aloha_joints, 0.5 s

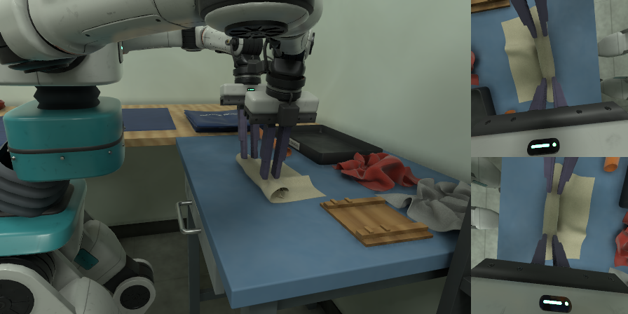R joints 101 51 -103 112 -80 73 -28, 423 -168 861, 1 21 -98, 100 -5 0, 14. L joints 96 15 -97 95 -82 73 -15, 424 -40 861, -1 -20 -98, -100 6 0, 14. Torso joints 289. Base. Camera 163 -715 1087, 30 90 -31, 95 -31 3
[1.680, 0.262, -1.697, 1.660, -1.423, 1.265, -0.254, 0.11, 1.764, 0.890, -1.805, 1.962, -1.388, 1.266, -0.489, 0.11, 0.289, 0.000, 0.000, 0.000]

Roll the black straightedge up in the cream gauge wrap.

[1.671, 0.249, -1.694, 1.600, -1.417, 1.273, -0.301, 0.11, 1.754, 0.869, -1.799, 1.911, -1.381, 1.269, -0.519, 0.11, 0.289, 0.000, 0.000, 0.000]
